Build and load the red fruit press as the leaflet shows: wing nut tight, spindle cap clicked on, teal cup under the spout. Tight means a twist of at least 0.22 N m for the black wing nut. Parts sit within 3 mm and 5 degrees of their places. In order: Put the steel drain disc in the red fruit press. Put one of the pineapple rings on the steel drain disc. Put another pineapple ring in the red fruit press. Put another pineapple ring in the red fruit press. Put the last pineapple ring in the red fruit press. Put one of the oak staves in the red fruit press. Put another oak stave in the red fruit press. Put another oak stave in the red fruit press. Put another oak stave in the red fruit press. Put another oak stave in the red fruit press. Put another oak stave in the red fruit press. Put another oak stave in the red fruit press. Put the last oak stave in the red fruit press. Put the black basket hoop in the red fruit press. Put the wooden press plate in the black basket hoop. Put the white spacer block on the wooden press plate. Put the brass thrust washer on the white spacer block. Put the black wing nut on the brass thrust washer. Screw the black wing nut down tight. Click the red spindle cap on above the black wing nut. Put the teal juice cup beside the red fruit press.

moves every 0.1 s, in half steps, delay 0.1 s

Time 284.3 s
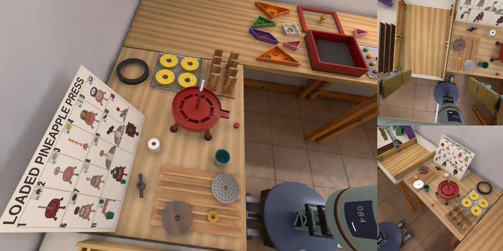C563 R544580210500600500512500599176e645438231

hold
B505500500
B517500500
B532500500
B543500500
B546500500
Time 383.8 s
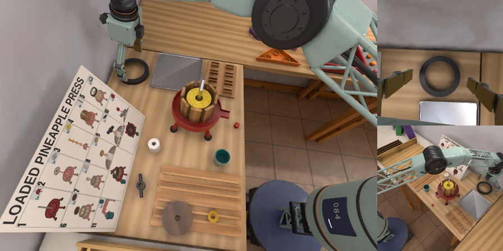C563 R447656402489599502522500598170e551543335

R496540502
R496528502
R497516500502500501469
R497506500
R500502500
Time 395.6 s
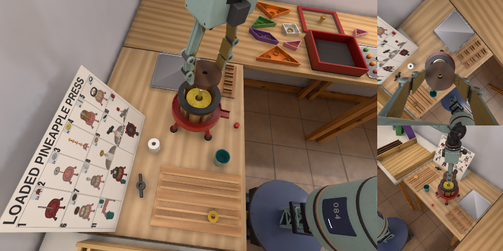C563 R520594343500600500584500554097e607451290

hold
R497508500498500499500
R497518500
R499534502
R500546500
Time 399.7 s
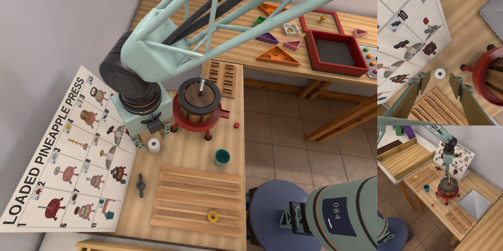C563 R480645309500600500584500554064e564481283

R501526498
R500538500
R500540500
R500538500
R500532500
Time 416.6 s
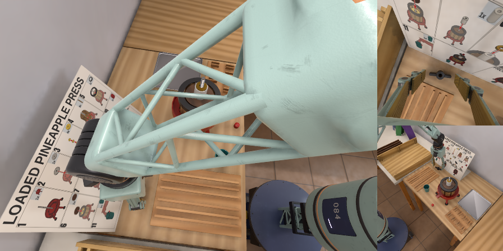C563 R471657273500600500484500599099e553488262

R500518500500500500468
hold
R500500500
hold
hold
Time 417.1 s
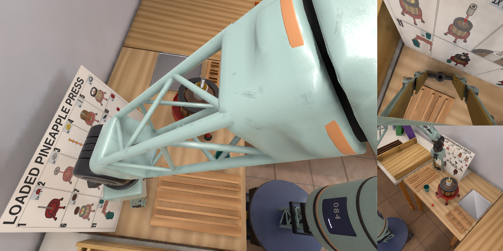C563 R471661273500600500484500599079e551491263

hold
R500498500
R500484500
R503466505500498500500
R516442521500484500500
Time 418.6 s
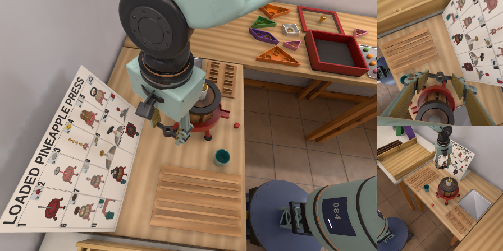C563 R495615308499600499416499554078e584461277

R554414579503448497500
R555416580503450497500
R556424583501452496500
R556448586501460496500
R556474583503470497500
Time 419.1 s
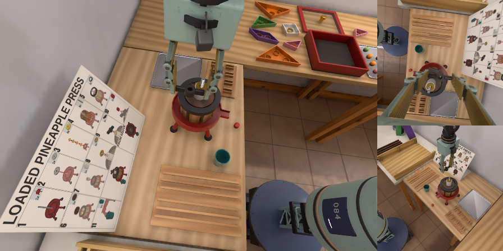C563 R510593329499600499401499510078e602451283

R546498570503480497500
R536506551503488497500
R518516528503494497500
R507520511
R500516503
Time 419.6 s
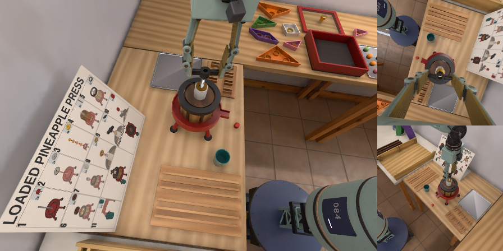C563 R519594343500600499400500496078e607451290

hold
hold
hold
R500506500
R499514502
R499520502
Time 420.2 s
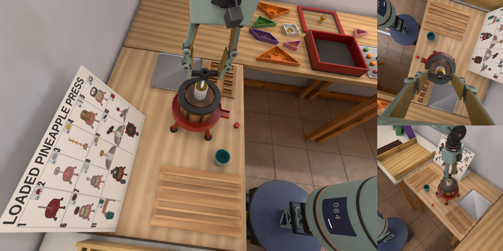C563 R519596343500600500400500496078e606451290

R500524500499500502500
R500528500
R500532500
R500526500
R500514500500504500500
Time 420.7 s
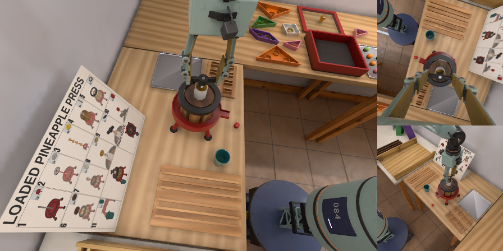C563 R519603343500600499400500496078e603453292

R500504500500528500500
R500502500500556500500
R500502500500568500500
R500502500500570500500
R500502500500570500500
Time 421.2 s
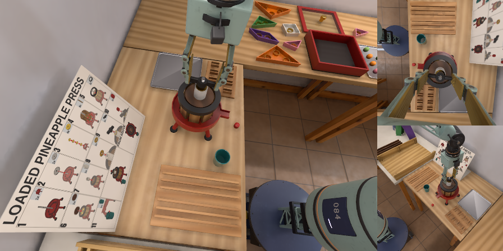C563 R519605343500600499405500530078e603454293

R500502500500570500500
R500502500500570500500
R500502500500564500521
R500502500500540500500
hold
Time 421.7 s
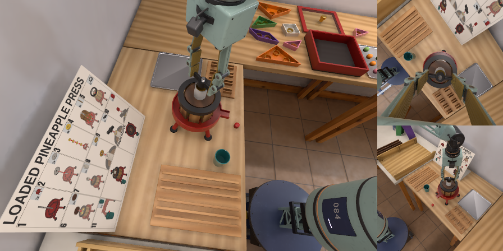C563 R519605343499600500442500582078e603454293

hold
hold
hold
hold
hold
R460502492
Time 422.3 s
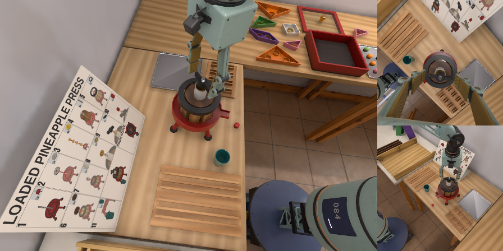C563 R519605343499600500447500585100e603454293

R420502493501500498500
R409504525
R428502567
R470502598
R512504601
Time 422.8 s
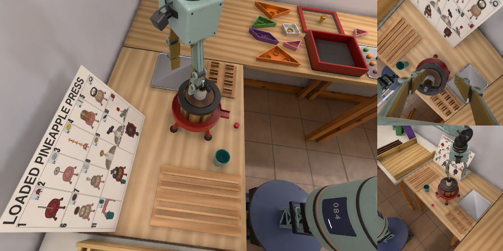C563 R503605348501600500447500585100e591463297

R561500577
R592498543
R597498484
R575498438
R518498413
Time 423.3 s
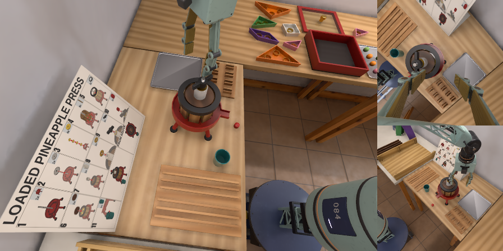C563 R518606363499600499447500585100e600460304

R463498417
R421502439
R409502468
R417502524
R441502571
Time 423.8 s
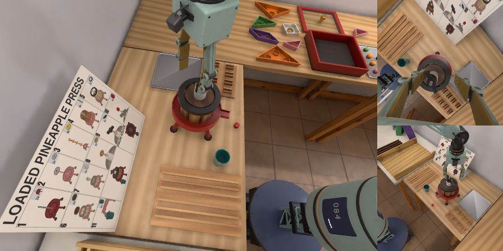C563 R509605345500600501447499585100e596459294

R491502589
R541502582
R579498558
R591500532
R582500477
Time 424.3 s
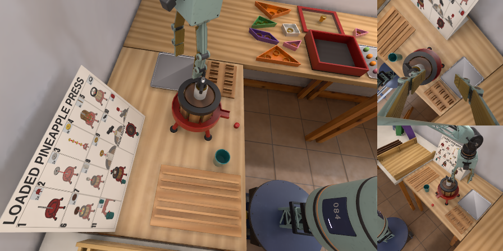C563 R510606363501600500447501585100e594464305

R559500429
R506498411
R457498420
R421502444
R409502471
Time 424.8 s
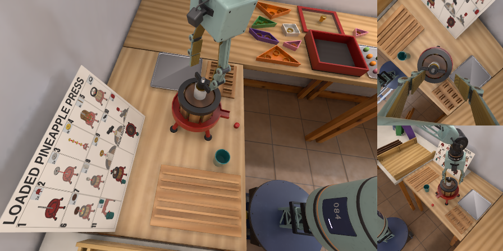C563 R518606349499600501447498585100e602455295

R416502526
R438502571
R491502589
R541502582
R578500560
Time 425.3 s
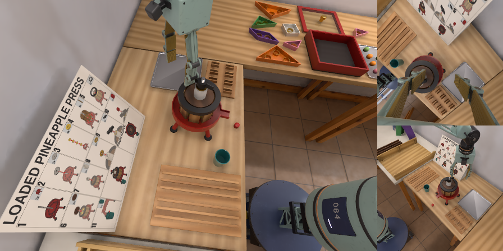C563 R502606356502600500447501585100e589466302

R591500532
R583498476502500501500
R559498429
R508500413
R459500421
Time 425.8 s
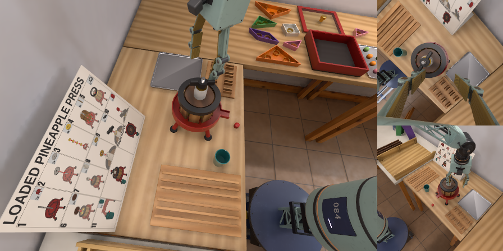C563 R522606358498600500447499585099e603457301

R420502443
R408500470
R416502526
R438504571
R491504589
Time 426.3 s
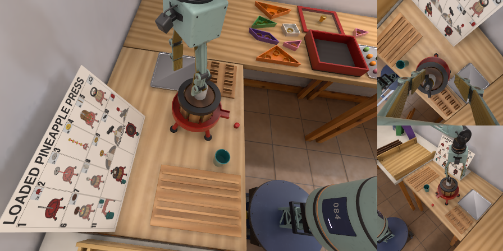C563 R505606347501600501447500585100e592462296

R541502582
R578498560
R589500530
R582498474
R560498425
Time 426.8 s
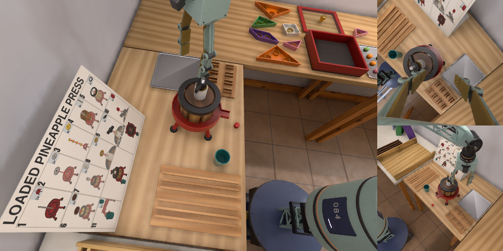C563 R515607364500600499447501585100e597462305

R518498395
R484500398
R479500435
R489500475
hold
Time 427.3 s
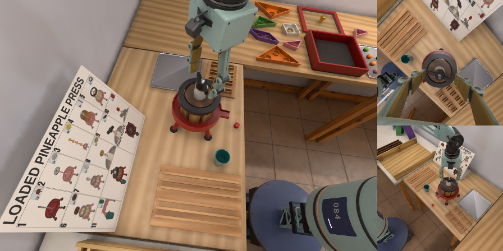C563 R520606343499600502447498585100e603454292

R499502502
R500502500497502500492
R499500502499512502500
R499498502500524500500
R499500502500528500500
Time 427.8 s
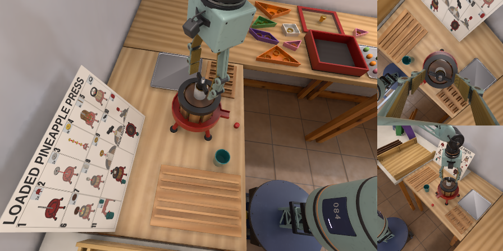C563 R519606343500600500450500587100e602454293

R499500502500528500500
hold
R500498500500506500500
hold
R500500500500500500475
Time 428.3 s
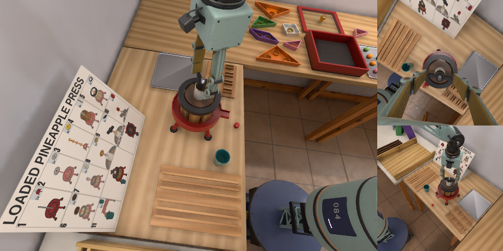C563 R519606343500600500467500594092e602454293

hold
hold
hold
hold
hold
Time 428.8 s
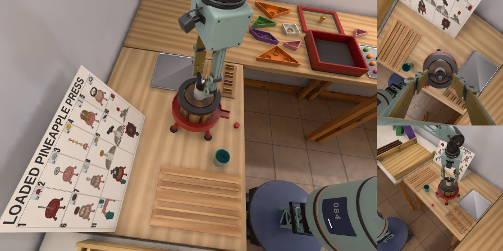C563 R519606343500600500467500595079e602454293

R500500503500518500500
R500500503500550500500
R499500502500574500500
R499500502500582500500
R500500503500584500500
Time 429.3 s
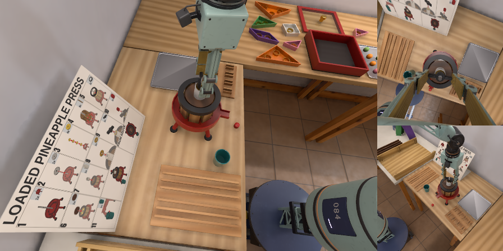C563 R519606343500600500499500600078e602454293

R500500503500584500500
R500500503500584500500
R500500503500584500500
R500500503500584500500
R500500503500584500500
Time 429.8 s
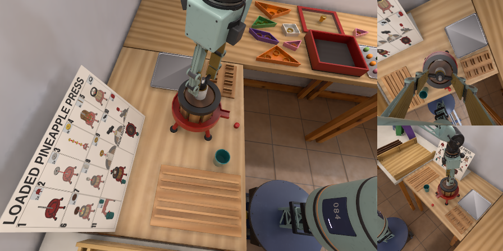C563 R519606343500600500570500572078e602454293

R500500503500584500500
R500500503500584500500
R500500503500584500500
R500500503500584500500
R500500503500582500500
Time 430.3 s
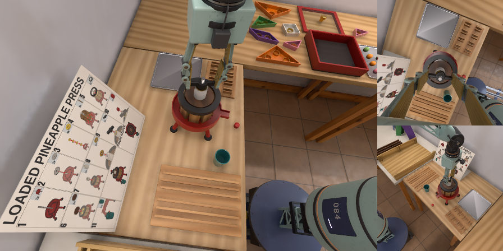C563 R519606343500600500600500502078e602454293

R500500503500582500500
R500500503500574500500
R500500503500556500500
R500500503500540500500
R500500503500528500500
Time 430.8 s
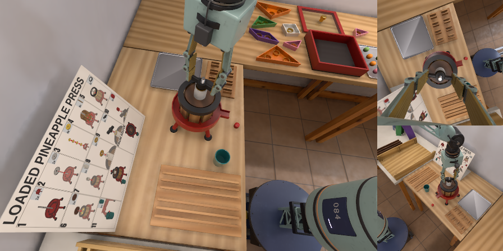C563 R519606343500600500580500440078e602454293

R500500503500518500500
hold
hold
R500500500500500500500
hold
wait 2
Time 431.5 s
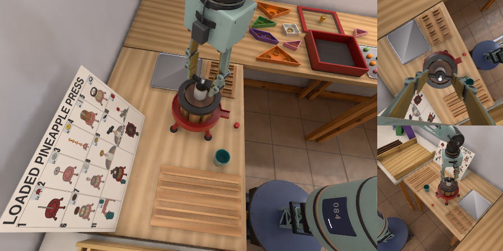C563 R519606343500600500572500431078e602454293

R500500500500500500514
R500500500500500500513
hold
hold
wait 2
R502482501500504500500
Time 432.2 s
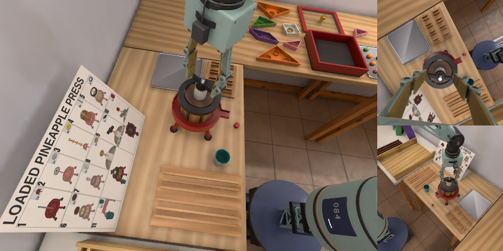C563 R519606343500600500572500431092e602454293

R506464502500504500460
R523448498500506500460
R545448493500510500461
R580466486498516499500
R605500481498518499500
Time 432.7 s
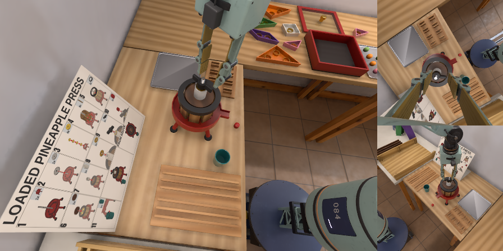C563 R526596342499600500567501426047e609449290

R605544481498518499500
R592576481497516497500
R571602487498512496500
R559612489498508496500
R554616488500508497500
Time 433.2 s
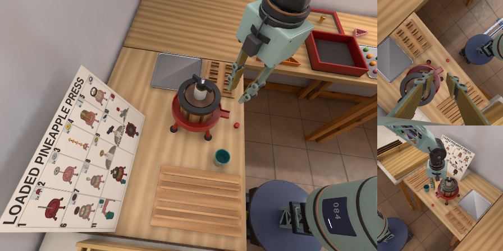C563 R550613337499600499556500417044e619444289

R553614490500508497500
R549606489501506498500
R542596491501506498500
R529582493
R517566496
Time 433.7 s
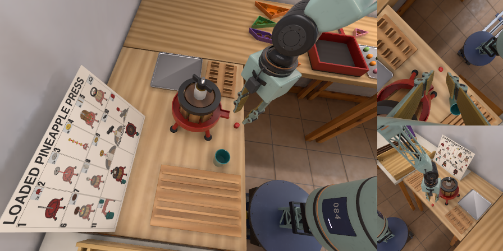C563 R563642335500600499550499414044e609453300

R507548498
R503528500
R500512500
hold
R501500498
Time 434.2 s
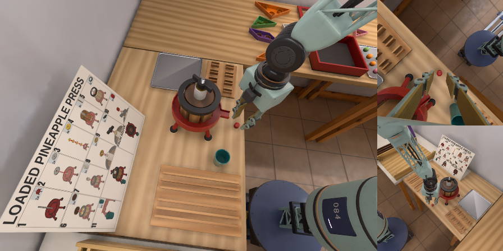C563 R564651335501600499550499414044e602459306

hold
hold
hold
R499510502
R499522502
R499532502
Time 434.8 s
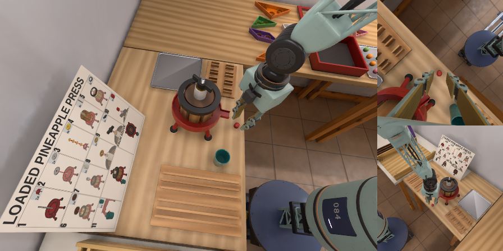C563 R564652335501600499550499414044e602460306

R499536502502502501500
R499532502
R500526500
R501516498
R500510500500498500465
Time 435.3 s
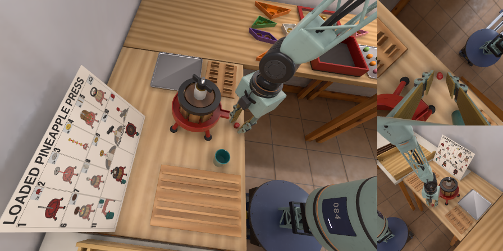C563 R564661335500600499550499413044e596465310

hold
hold
hold
hold
hold
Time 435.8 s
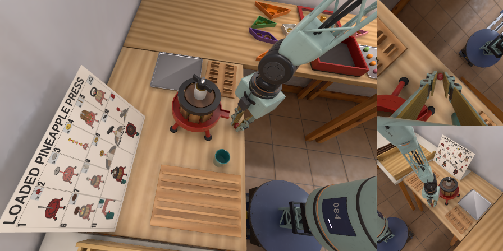C563 R564662335500600499550499414020e595466311

R500498500
R500484500
R500462500
R497428500
R490404502
R475390505
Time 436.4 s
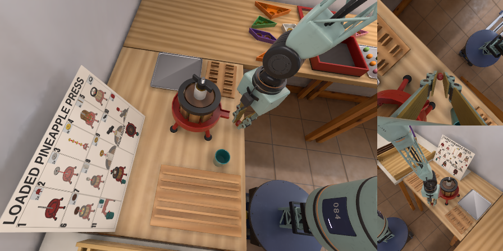C563 R564653335500600500550500414020e601461307

R460388508
R444392511
R432394513
R422396515
R420398514
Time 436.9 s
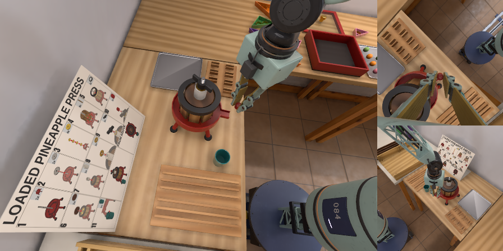C563 R552624337500600500550500414020e613449293

R420398514
R420400514
R422412515
R425432515
R430468512
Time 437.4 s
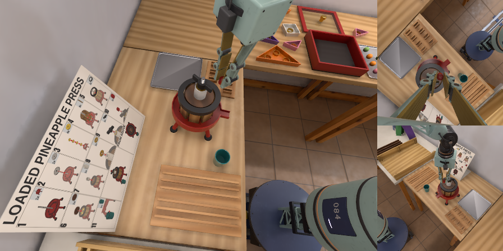C563 R531597341501600500550499414020e613447288

R440498510
R464520506
R486524504
R499514502
R500506500
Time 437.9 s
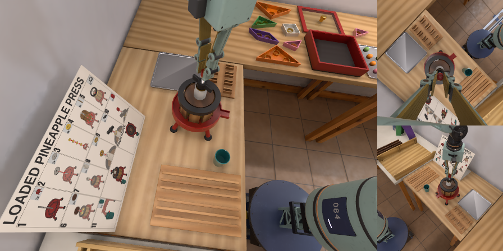C563 R519595343501600499551499414020e605452291

hold
hold
R500508500
R498516499
R498524499
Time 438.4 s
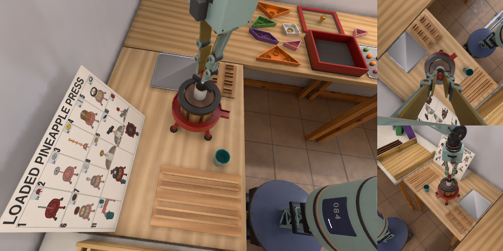C563 R519596343500600499550499414020e606452291

R500524497
R501520498502500501500
R500514500
hold
hold
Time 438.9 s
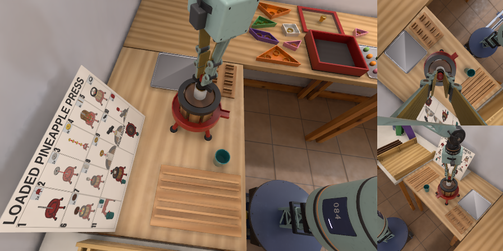C563 R519600343500600500550500414020e604452292

R500506497
R500498497
hold
hold
R500498500500502500517
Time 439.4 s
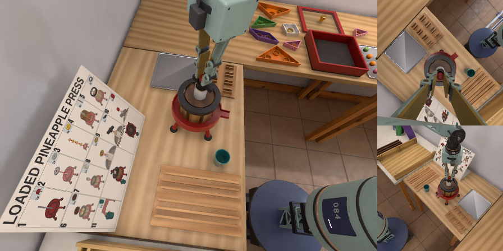C563 R519600343500600500550500414020e604452291

hold
hold
hold
R500498500
R500484500
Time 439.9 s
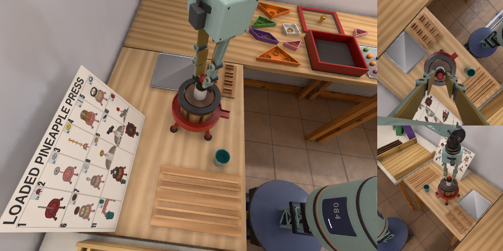C563 R519600343500600500550500413038e604452291

R500466497500498500540
R499450483500488500500
R495448465500476500500
R495474438500458500500
R503512419498442499500
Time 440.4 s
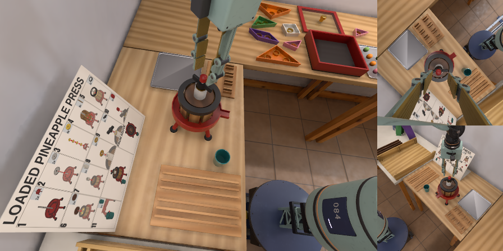C563 R519591339500600500557500418061e608449287

R520556417498436499500
R538580427498440499500
R548592433497442500500
R551594433497442500500
R554594433497442500500
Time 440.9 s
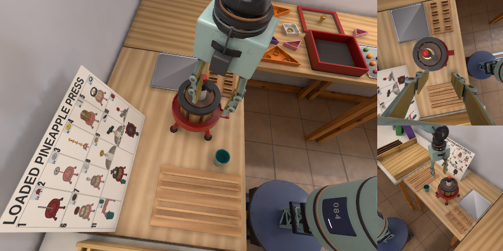C563 R525605319500600501592500460078e609447280

R551592433497444500500
R548592436497446500500
R546586439498450499500
R538574451498460499500
R527560465497470500500
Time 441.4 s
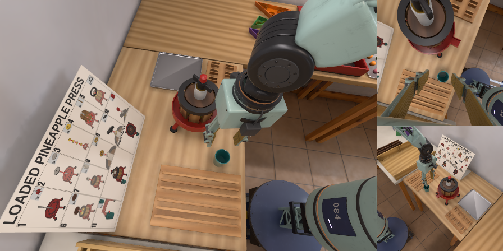C563 R539630302500600501599500512078e602450276

R515542482497484500500
R505528494
R500512500498500499500
hold
hold
